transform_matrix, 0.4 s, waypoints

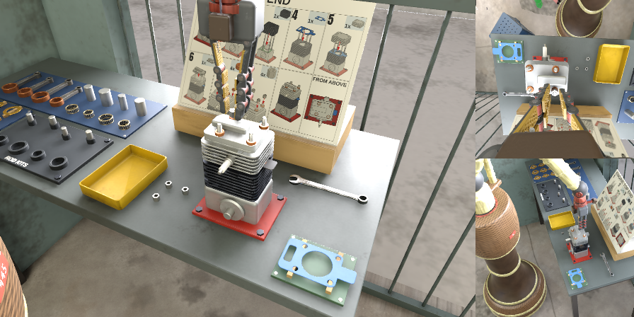R 567 204 226, 0 0 -100, -76 65 0, 20. Camera 403 -329 542, 24 75 -62, 95 -31 -1
matrix: -0.645 -0.764 0.001 0.567 -0.764 0.645 -0.004 0.204 0.003 -0.003 -1.000 0.226; gripper: 0.020

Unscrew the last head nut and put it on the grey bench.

matrix: -0.644 -0.765 0.001 0.566 -0.765 0.644 -0.004 0.203 0.003 -0.003 -1.000 0.226; gripper: 0.008
